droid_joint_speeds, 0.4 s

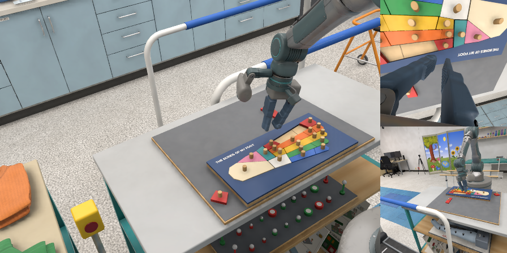R joints 7 18 116 17 44 2, 510 -10 880, 8 19 -98, 36 91 21, 17. Torso joints 54. Base. Camera -133 571 1508, 73 -36 -58, -51 -85 -11

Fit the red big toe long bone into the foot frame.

[0.19, 0.60, -1.01, -0.22, 0.80, -1.67, 0.81, 0.000, 0.000, 0.000, 0.000]
